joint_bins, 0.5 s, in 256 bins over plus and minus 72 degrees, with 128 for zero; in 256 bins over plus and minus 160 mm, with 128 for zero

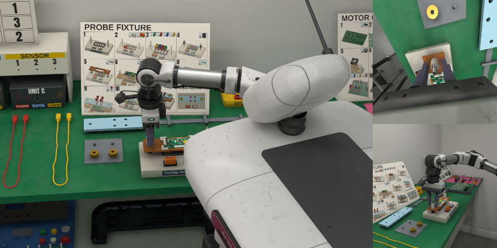R joints 41 107 -86 102 -72 90 -14, 725 100 82, 0 0 -100, 97 -26 0, 32. Torso joints 506. Camera -642 568 1205, 74 -32 -60, -37 -93 3

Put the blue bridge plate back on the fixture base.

127 132 133 123 133 133 126 74 128
